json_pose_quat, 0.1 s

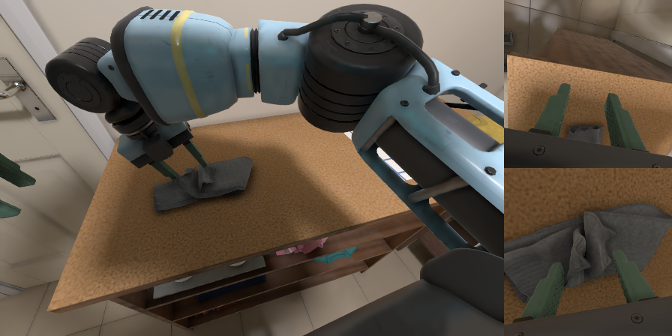R 537 11 911, 1 -35 -94, 7 -94 35, 55. L 491 243 979, 14 -1 -99, 99 -7 14, 41. Base. Head -19 45. Camera 227 -27 1192, 67 -23 -70, -32 -95 0
{"right": {"position": [0.537, 0.011, 0.911], "rotation": [0.176, 0.984, 0.035, 0.001], "gripper": 0.055}, "left": {"position": [0.491, 0.243, 0.979], "rotation": [0.053, 0.729, 0.681, 0.046], "gripper": 0.041}, "base": [0.000, 0.000, 0.000], "head": [-0.329, 0.781]}

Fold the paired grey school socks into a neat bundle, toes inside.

{"right": {"position": [0.535, 0.040, 0.922], "rotation": [0.127, 0.991, 0.033, 0.001]}, "left": {"position": [0.490, 0.244, 0.978]}, "head": [-0.326, 0.781]}
